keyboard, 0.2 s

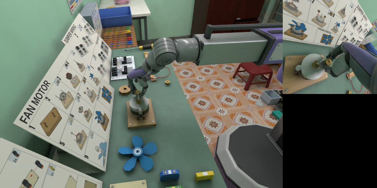R -44 451 539, 0 100 0, -83 0 56, 21, tips 14 30 122, 24 67 123, 7 65 123, -8 30 73, -17 30 63. Base. Camera 538, -4 65 76, 100 7 0

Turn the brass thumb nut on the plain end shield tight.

> q23 z3 thumb -1 -4 -1 index 0 4 0 middle 0 3 -1
